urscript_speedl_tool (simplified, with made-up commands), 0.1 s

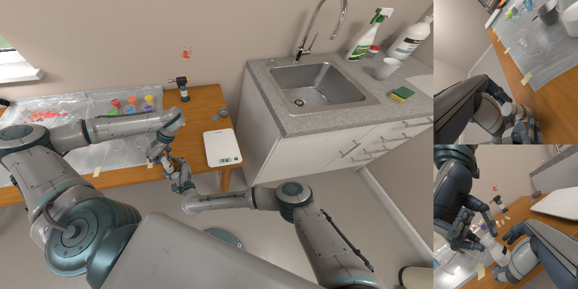R -211 642 318, -86 31 41, 43 0 90, 54, tips 15 13 122, 24 82 123, 6 82 123, -9 31 79, -18 32 70. L -231 595 325, 13 98 -13, 95 -9 31, 20, tips 14 -26 121, 24 -60 122, 7 -60 123, -7 -29 64, -17 -31 56. Camera 1455, 0 83 56, 100 0 0

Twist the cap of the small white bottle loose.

right: speedl(in_tool([-0.001, 0.003, 0.002, 0.00, 0.00, 0.00]), a=5)
right: rq_move(106)
right: set_thumb([0.000, 0.000, 0.000])
right: set_index([0.000, 0.000, 0.000])
right: set_middle([0.000, 0.000, 0.000])
right: set_ring([0.000, 0.000, 0.000])
right: set_little([0.000, 0.000, 0.000])
left: speedl(in_tool([0.006, -0.002, 0.012, -0.01, -0.19, 0.26]), a=5)
left: rq_move(244)
left: set_thumb([0.000, 0.000, 0.000])
left: set_index([0.000, 0.000, 0.000])
left: set_middle([0.000, 0.000, 0.000])
left: set_ring([0.000, 0.000, 0.000])
left: set_little([0.000, 0.000, 0.000])
